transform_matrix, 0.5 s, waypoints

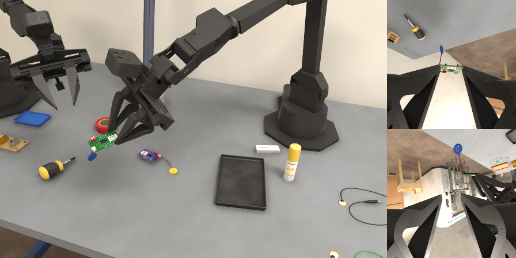R 393 -49 1079, 75 55 -37, -57 82 7, 30. L 422 59 1036, 36 -62 -70, 76 63 -18, 34. Camera 906 278 1392, -82 -12 -56, -15 99 1
right matrix: -0.343 -0.572 0.745 0.393 -0.163 0.818 0.552 -0.049 -0.925 0.067 -0.374 1.079; gripper: 0.030
left matrix: -0.549 0.756 0.357 0.422 0.464 0.630 -0.623 0.059 -0.696 -0.176 -0.696 1.036; gripper: 0.034

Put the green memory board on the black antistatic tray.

right matrix: -0.345 -0.569 0.746 0.391 -0.156 0.819 0.552 -0.065 -0.925 0.074 -0.372 1.092
left matrix: -0.674 0.502 0.542 0.411 0.271 0.851 -0.450 0.092 -0.687 -0.156 -0.709 1.025; gripper: 0.024
